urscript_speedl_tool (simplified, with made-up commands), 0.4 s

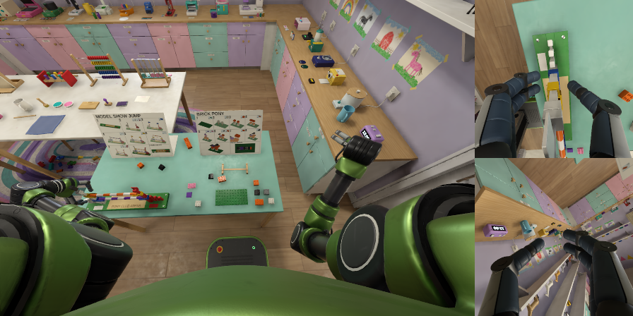R 452 537 434, 9 54 84, -86 -38 33, 29, tips 0 -24 146, 12 22 147, -12 22 146. L -773 791 264, -5 100 0, 17 1 99, 42, tips 0 30 146, 12 -29 147, -12 -29 147. Base. Head -2 58. Camera 1693, 0 85 53, 100 0 0

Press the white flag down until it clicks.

right: speedl(in_tool([0.000, -0.001, -0.001, 0.00, 0.00, -0.01]), a=5)
right: rq_move(198)
right: set_thumb([0.000, 0.000, 0.000])
right: set_index([0.000, 0.000, 0.000])
right: set_middle([0.000, 0.000, 0.000])
left: speedl(in_tool([-0.001, -0.002, -0.008, 0.00, 0.00, 0.00]), a=5)
left: rq_move(169)
left: set_thumb([0.000, 0.000, 0.000])
left: set_index([0.000, 0.000, 0.000])
left: set_middle([0.000, 0.000, 0.000])
set_base([0.000, 0.000, 0.000])
set_head([0.00, 0.00])
